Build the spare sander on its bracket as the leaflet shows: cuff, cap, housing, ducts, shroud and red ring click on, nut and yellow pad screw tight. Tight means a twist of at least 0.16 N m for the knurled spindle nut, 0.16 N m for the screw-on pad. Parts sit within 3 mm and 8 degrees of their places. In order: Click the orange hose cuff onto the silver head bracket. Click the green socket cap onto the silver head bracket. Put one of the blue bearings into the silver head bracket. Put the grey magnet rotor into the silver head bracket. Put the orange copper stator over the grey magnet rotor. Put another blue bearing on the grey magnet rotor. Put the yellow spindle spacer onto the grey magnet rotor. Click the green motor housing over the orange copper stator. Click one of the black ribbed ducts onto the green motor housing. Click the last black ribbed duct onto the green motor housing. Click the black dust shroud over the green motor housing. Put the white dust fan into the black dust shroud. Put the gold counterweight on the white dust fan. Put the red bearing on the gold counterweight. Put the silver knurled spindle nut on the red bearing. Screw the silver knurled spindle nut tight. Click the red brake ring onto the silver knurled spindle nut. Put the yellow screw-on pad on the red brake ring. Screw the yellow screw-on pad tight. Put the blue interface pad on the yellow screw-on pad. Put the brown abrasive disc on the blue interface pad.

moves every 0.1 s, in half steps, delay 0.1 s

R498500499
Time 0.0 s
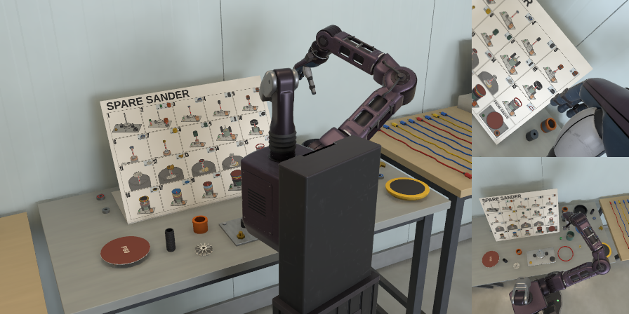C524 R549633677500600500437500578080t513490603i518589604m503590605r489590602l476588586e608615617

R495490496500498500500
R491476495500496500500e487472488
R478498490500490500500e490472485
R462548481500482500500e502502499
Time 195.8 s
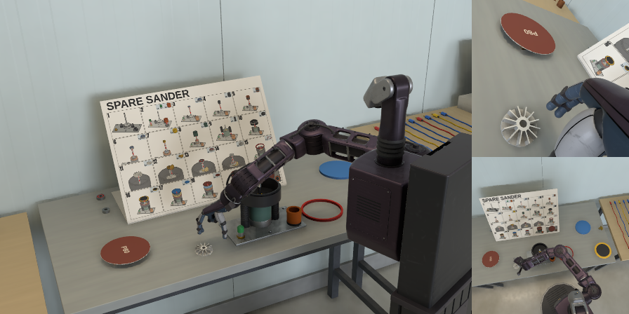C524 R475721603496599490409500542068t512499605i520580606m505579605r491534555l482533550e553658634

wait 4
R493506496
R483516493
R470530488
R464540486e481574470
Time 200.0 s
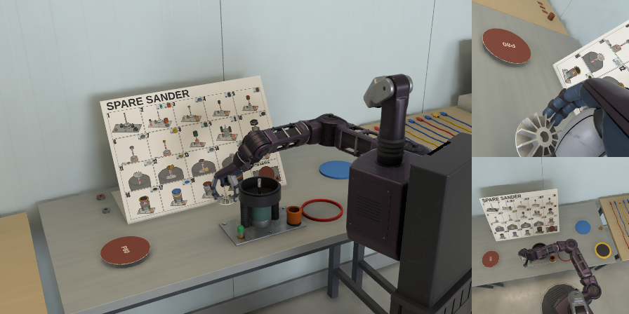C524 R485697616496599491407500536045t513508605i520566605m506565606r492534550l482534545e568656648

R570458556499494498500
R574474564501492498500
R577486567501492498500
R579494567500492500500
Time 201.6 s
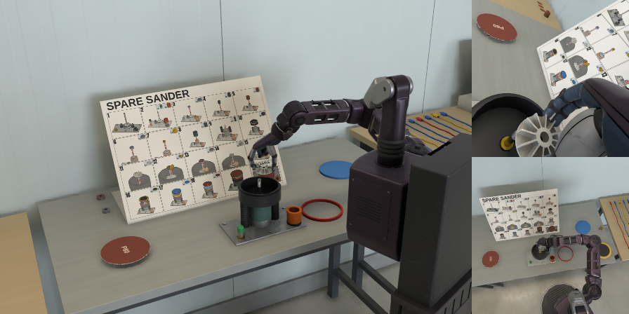C524 R515686642498599490403500526045t512508605i519566605m505565605r492536547l482535543e602651662

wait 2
R494504492
R487510486504498499500
R483518481506498500500
R481522478507500498500
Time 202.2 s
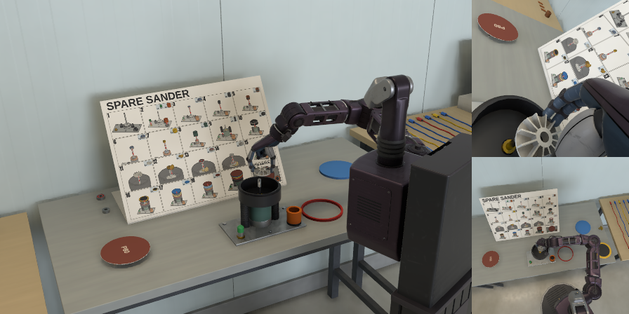C524 R513687640498600492403500525045t512508605i519566605m505565605r492536547l482535543e600651661

R488522484
R494520490
R499514496
R501508498
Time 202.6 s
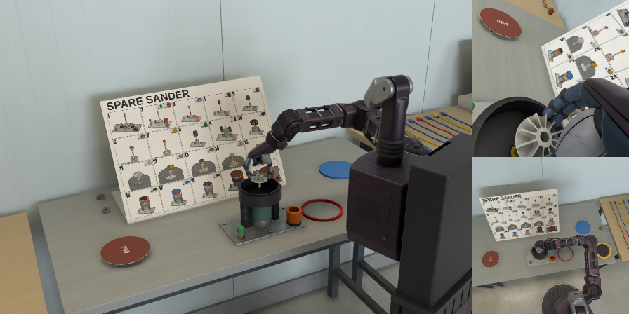C524 R511691638499600494403501526045t512508605i519566605m505565605r492536547l482535543e597653661

R501504498
hold
hold
hold
R501508498
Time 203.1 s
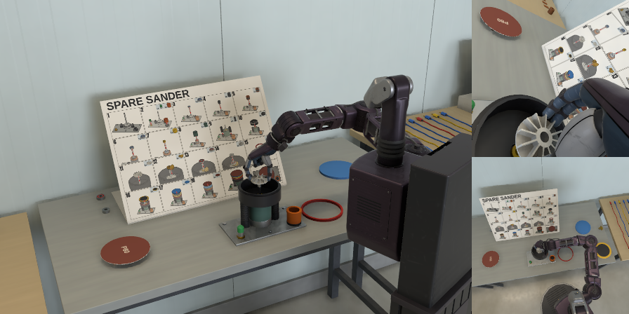C524 R511692638499600494403500526045t512508605i519566605m505565605r492536547l482535543e597653661

R499520496
R499538496
R499550498
R501552498
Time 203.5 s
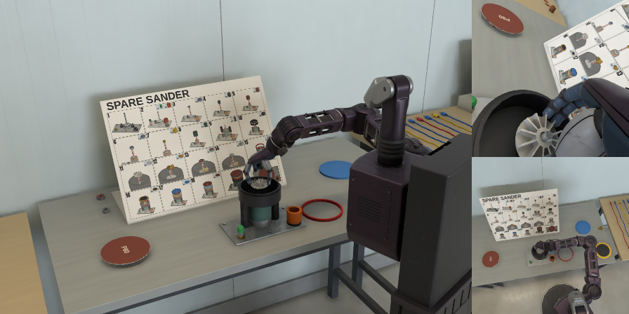C524 R511697638499600494403500526045t512508605i519566605m505565605r492536547l482535543e596656661

R501542498
R501526496
R501514498
hold
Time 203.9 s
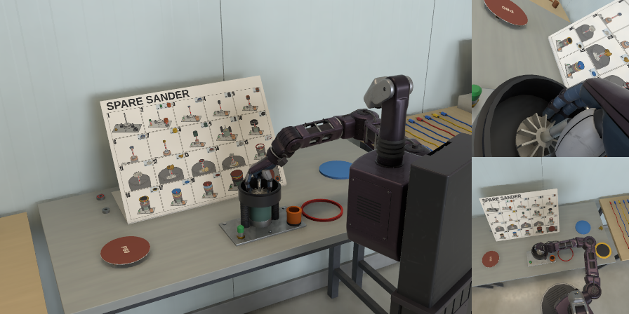C524 R511705638499600494403500526045t512508605i519566605m505565605r492536547l482535543e597661661

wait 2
Rt501510499i500496499m500494498
Rt500501500i500499500m500499500
Rt500498500i500502500m500502500
Rt500496500i500504500m500504500
Rt500491500i500512500m500514500r500500501l500500501
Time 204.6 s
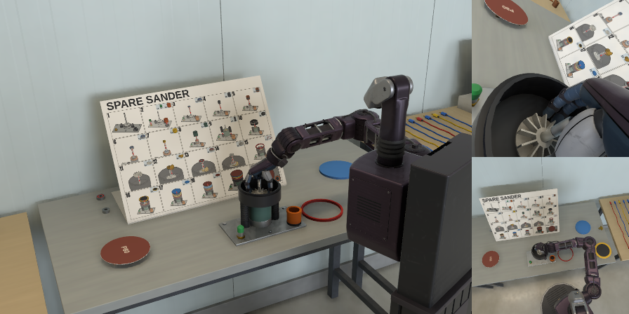C524 R511705638499600494403500526048t513505605i520567605m505566605r492536547l482535543e597661661

Rt500491500i500512500m500513500r500498505l500498504
Rt500496500i500508500m500509500r500499504l500499503
Rt500501500l501499505
Rr500500502
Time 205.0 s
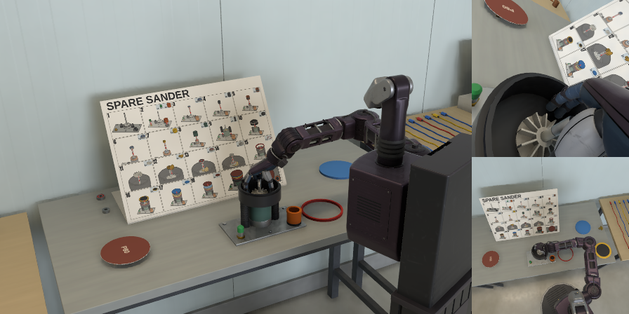C524 R511705638499600494403500526068t513498605i520579605m505579605r492534551l481534546e597661661

Rl501499503
R499488496r500500502l500499502
R499468496r500500502l500500501
R505448504l500500501e506462500
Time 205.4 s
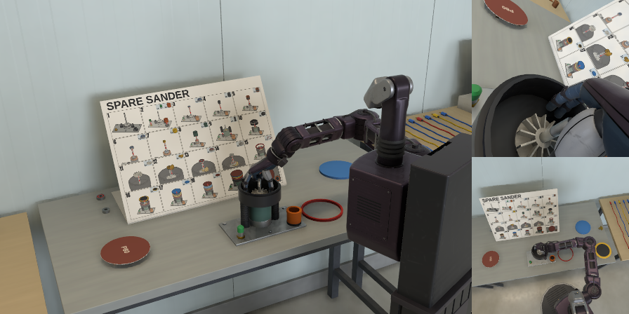C524 R511704638499600494403500526066t513500605i520579605m505579605r492534553l482533549e597661661

R516434519r500500502e522456502
R532440542502498501500
R549462563502496501500
R561486579502496499500
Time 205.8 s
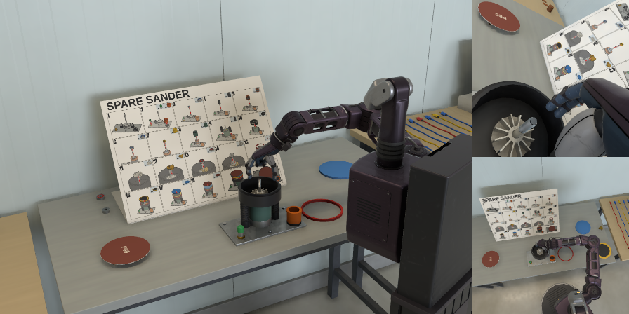C524 R515693644499600495403500525066t513500605i520579605m505579605r492534555l482533550e601654662

R564506584502496499500
R561524581502496499500
R559542579e566522500
R556554576502498499500e559524497
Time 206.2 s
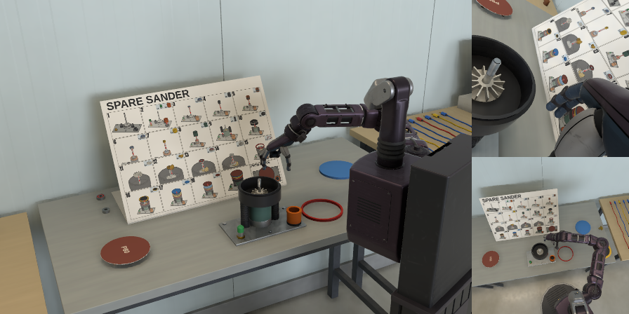C524 R528695660499600496402500522066t513500605i520579605m505579605r492534555l482533550e616656663

R553562571502496499500e551524495
R543566555
R523562529
R508546508
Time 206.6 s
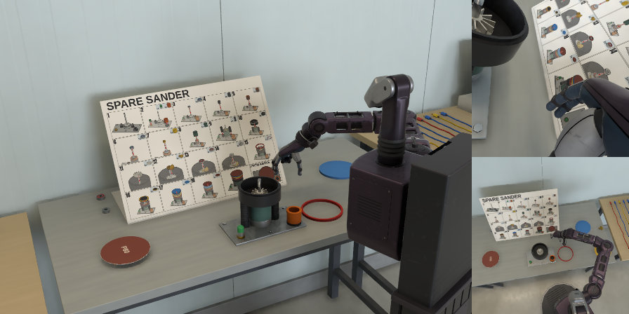C524 R538707674500600497402500520066t513500605i520579605m505579605r492534555l482533550e626661662

R500524500
hold
hold
hold
B499498500
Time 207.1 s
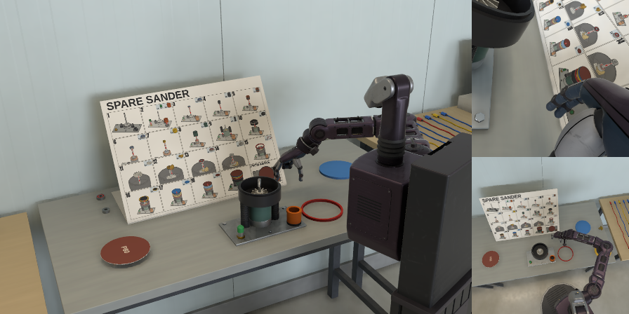C524 R538712674500600497402500520066t513500605i520579605m505579605r492534555l482533550e627664662

B497491500
B493481501
R504498499 B489471501
B486462501
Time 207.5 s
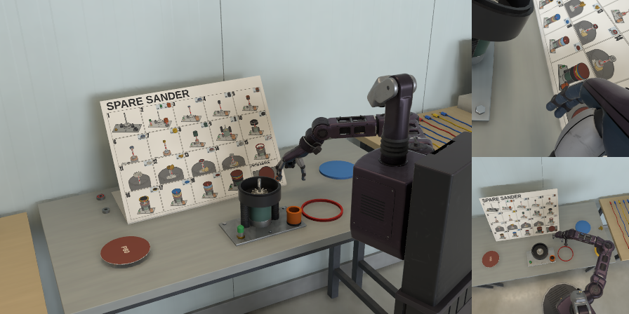C524 R542712676500600497402500520066t513500605i520579605m505579605r492534555l482533550e630664664

B483453500
B480447501
B478442501
B478440501
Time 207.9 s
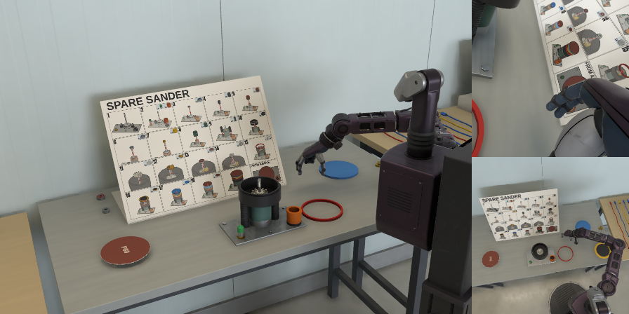C524 R558712684500600497402500520066t513500605i520579605m505579605r492534555l482533550e648664672

B477438501
B477438501
B478440501
B480445501
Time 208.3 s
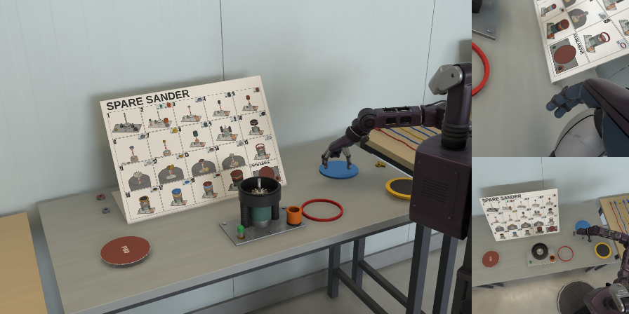C524 R586712696500600497402500520066t513500605i520579605m505579605r492534555l482533550e672664683

B481450501
B483456501
B487464500
B491475500
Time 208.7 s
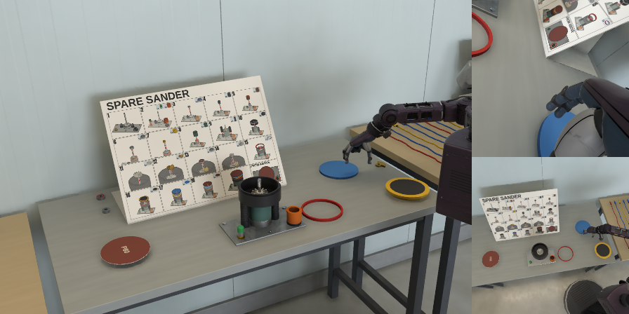C524 R605712705499600497402500520066t513500605i520579605m505579605r492534555l482533550e692664693

B494485500
hold
hold
hold
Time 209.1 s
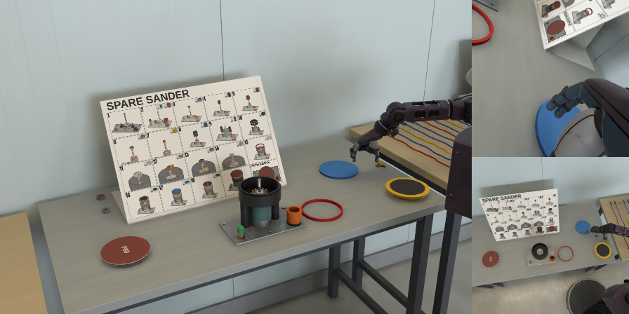C524 R610712707500600497402500520066t513500605i520579605m505579605r492534555l482533550e699664696

hold
hold
hold
hold
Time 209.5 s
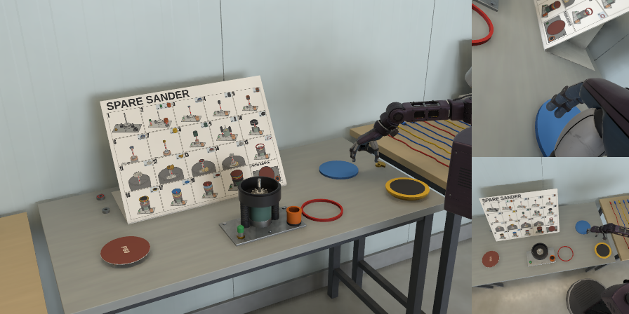C524 R610712707500600497402500520066t513500605i520579605m505579605r492534555l482533550e699664696

R508502508t500502500i500498500m500498500
R519504522t500504500i500496500m500495500
R535510545502498501500t500504500i500496500
R549514563t500504500i500496500
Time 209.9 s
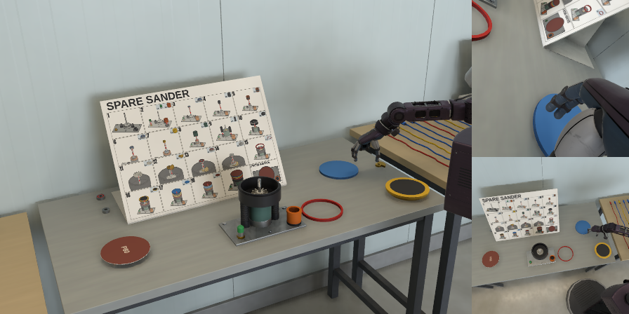C524 R611712709500600497402500519063t513501605i520577605m505577605r492534555l482533550e700664696

R558518574502496499500t500504500i500498500m500498500
R561518579t500502500
R563518580502496499500t500506500i500497500m500496499
R561518579t499500500i500499500m501500500
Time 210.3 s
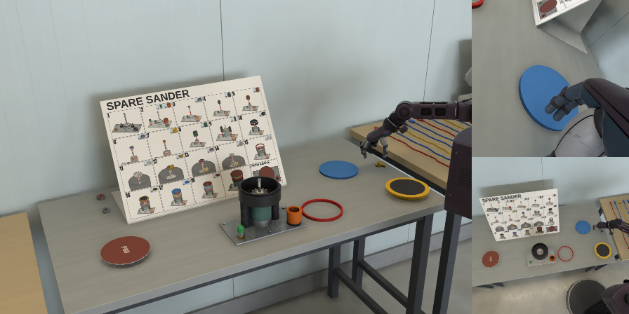C524 R624716726500600498401500517055t513506605i520573605m505573605r492534555l482533550e705666695

R560518577502498501500t500499500
R555518571502498501500
R543512553504498499500
R529508537e491500504
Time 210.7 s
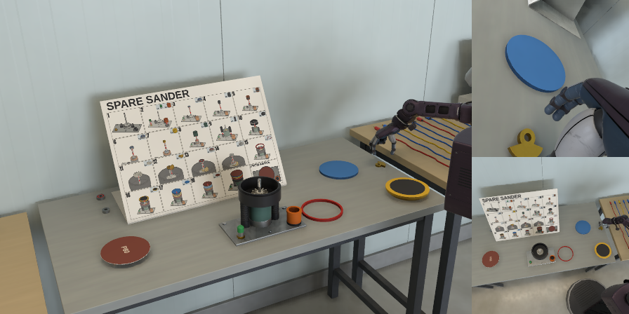C524 R636720741499600499401500515054t513506605i520572605m506573605r492534555l482533550e706668694

R514504516502498499500
hold
hold
hold
